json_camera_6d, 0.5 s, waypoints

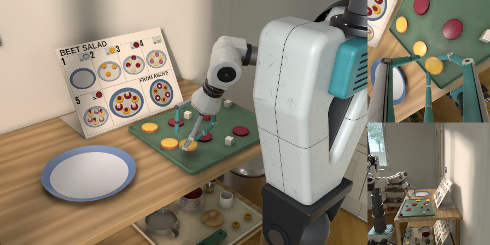R 4 50 1188, -35 66 66, 72 64 -26, 56, tips 0 -34 199, 30 16 200, -31 17 200. Base. Camera 686, 2 -87 -49
{"arm": {"position": [0.004, 0.050, 1.188], "rotation": [0.600, -0.380, 0.704, 0.718, 0.644, -0.264], "gripper": 0.056, "thumb": [0.000, -0.034, 0.199], "index": [0.030, 0.016, 0.200], "middle": [-0.031, 0.017, 0.200]}, "base": [0.000, 0.000, 0.000]}

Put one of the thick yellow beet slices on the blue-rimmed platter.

{"arm": {"position": [-0.089, 0.038, 1.145], "rotation": [0.608, -0.377, 0.699, 0.712, 0.649, -0.268], "gripper": 0.041, "thumb": [0.000, -0.034, 0.200], "index": [0.020, 0.016, 0.198], "middle": [-0.019, 0.015, 0.198]}, "base": [0.000, 0.000, 0.000]}
